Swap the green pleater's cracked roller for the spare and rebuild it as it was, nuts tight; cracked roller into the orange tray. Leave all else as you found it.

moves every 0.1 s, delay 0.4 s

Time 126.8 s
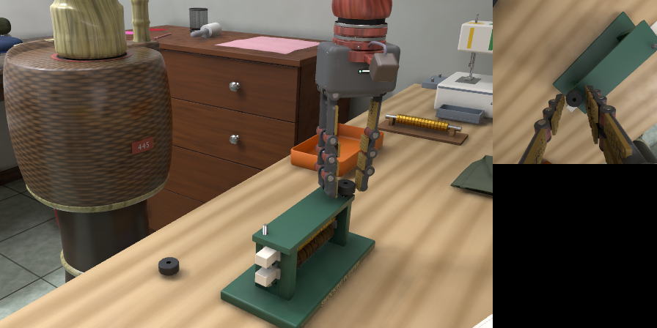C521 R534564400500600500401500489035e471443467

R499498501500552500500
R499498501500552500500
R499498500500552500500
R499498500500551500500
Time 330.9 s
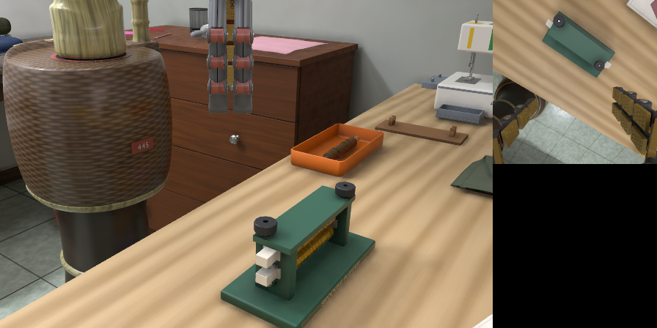C521 R496533390500600500502500400123e445419472

hold
hold
R499498501
hold
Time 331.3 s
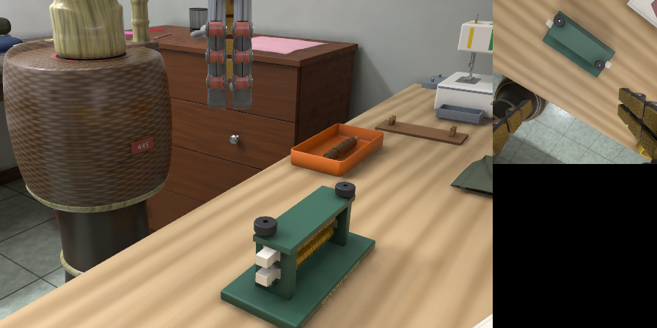C521 R496533391500600500502500400132e445419472

hold
hold
hold
hold
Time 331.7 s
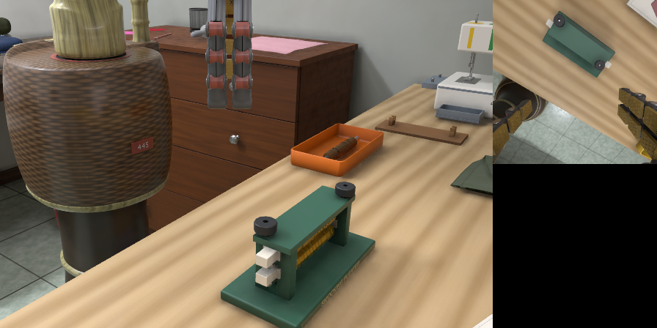C521 R496533390500600500502500400132e445419472

done
